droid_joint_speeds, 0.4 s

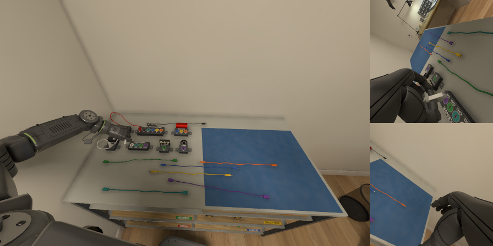R joints 116 113 -92 133 85 -78 20, 344 -419 371, 0 0 -100, 100 1 0, 81, tips 13 -10 103, 18 89 104, 3 90 105, -11 90 102, -24 88 86. L joints 48 71 -71 76 132 -55 -113, 485 396 117, 30 -6 -95, -6 99 -8, 0, tips 15 -29 90, 18 -45 92, 6 -38 53, -8 -36 47, -18 -35 43. Torso joints 862. Base. Head 13 46. Camera 131 18 684, 68 15 -72, 22 -98 0

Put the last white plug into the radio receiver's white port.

[0.00, 0.00, 0.00, 0.00, 0.00, 0.00, 0.00, 0.00, 0.000, 0.000, 0.000, 0.000, 0.000, 0.000, 0.000, 0.000, 0.000, 0.000, 0.000, 0.000, 0.000, 0.000, 0.000, -0.41, 0.01, 0.26, 0.07, 0.33, 0.66, -0.77, 1.00, 0.001, -0.008, -0.005, 0.000, 0.005, -0.005, 0.000, 0.000, 0.000, 0.000, 0.000, 0.000, 0.000, 0.000, 0.000, 0.000, 0.000, 0.000, 0.000, 0.00, 0.00]
